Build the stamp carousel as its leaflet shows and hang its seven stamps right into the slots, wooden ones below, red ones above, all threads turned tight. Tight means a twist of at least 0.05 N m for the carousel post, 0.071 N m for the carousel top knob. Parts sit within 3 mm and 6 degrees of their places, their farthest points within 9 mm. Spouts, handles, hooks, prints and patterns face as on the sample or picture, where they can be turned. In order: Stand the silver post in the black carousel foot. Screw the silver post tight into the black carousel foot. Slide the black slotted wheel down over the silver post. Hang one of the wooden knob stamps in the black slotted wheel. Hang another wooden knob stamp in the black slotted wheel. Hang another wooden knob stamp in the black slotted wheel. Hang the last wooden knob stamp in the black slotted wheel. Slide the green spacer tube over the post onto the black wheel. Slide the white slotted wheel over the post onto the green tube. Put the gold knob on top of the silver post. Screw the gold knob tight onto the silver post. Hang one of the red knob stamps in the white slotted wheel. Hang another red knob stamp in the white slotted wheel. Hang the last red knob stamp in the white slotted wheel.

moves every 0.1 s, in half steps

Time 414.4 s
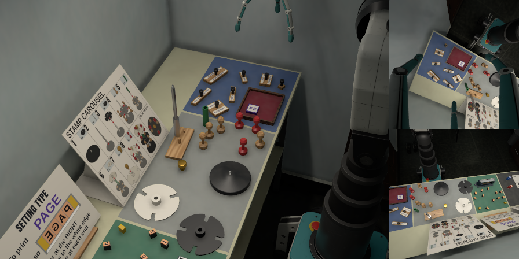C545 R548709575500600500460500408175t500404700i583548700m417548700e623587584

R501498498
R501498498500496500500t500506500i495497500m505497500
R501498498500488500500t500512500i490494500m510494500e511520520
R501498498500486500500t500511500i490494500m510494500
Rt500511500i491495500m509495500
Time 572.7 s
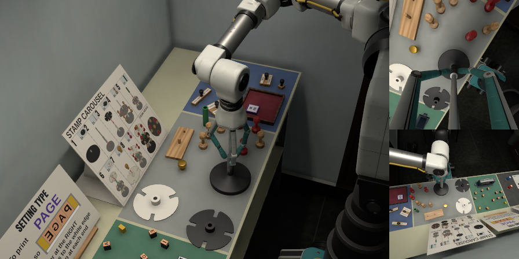C545 R515761486501600500591499458024t500482699i516509699m484509699e555667561

R500498498500346502500
R500498498500346502500m500500501
R501498498500346500500
R501498498500346500500e500484502
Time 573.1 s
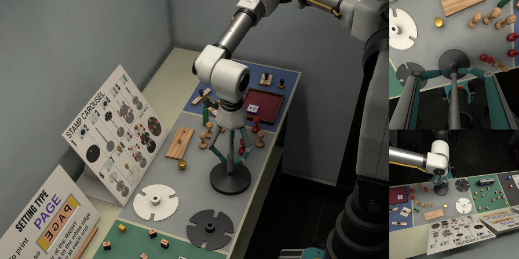C545 R515761486500600500588500548024t500481699i516509699m484509700e554664561

R501498498500346500500
R500498498500346500500
R501498498500346500500e498482499
R501498498500346500500
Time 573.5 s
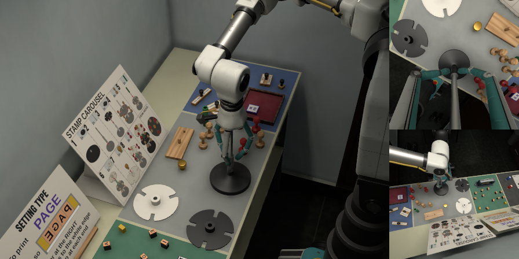C545 R515761486500600500524500597024t500481699i516509699m484509700e553662561

R500496498500346500500
R501498498500346500500
R501498498500346500500e500484500
R501498498500346500500
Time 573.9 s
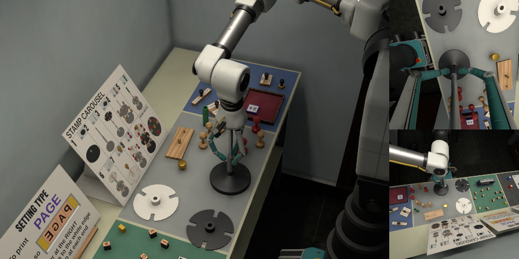C545 R515761486500600500444500583024t500481699i516509699m484509700e553659560

R501498498500346500500
R501498498500346498500
R500498498500346498500e500488502
R500498498500348500500
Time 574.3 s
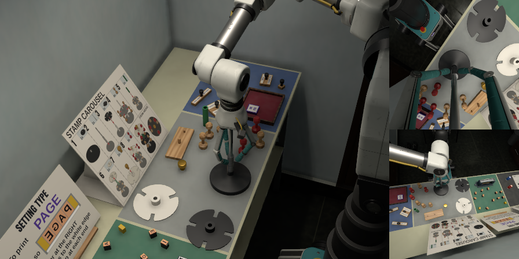C545 R515761486500600500401500515024t500481699i516509699m484509700e552657560

R500498498500364500500
R501498498500386500500
R501498498500424500500
hold
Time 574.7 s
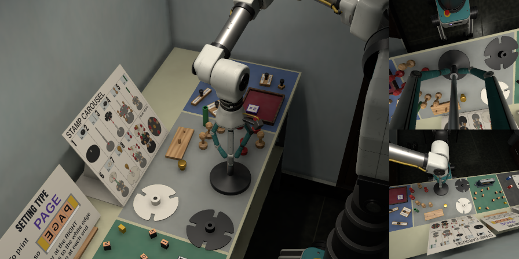C545 R515761486500600500412500452024t500481699i516509699m484509700e552656559

hold
hold
hold
hold
Rt500502500i498499500m503499499
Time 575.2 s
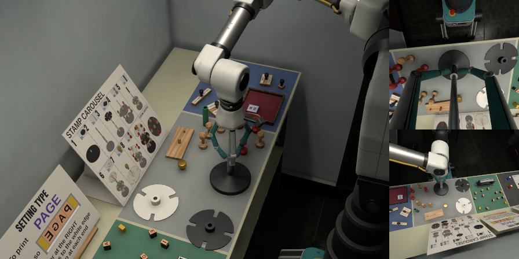C545 R515761486500600500416500445024t500481699i516509699m484509700e552656559

R501498498500506500500t500504500i496498500m505497499
R501498498500528500500i496498500m504498500e502496501
R501498498500556500500t500504500m499500500
R501498498502592500500t500502499i496498498m504498498
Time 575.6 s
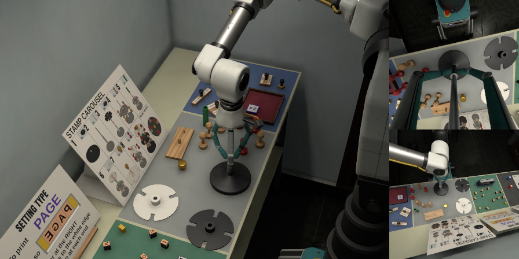C545 R515761486500600500408500461017t500486699i513507699m486508699e552656559

R501498498502622500500t500505498i491495496m510494496
R500498498500640500500
R501498498500648500500t500506498i490495497m510494497e510512508
R501498498500652500500t500507498i489495496m511493496
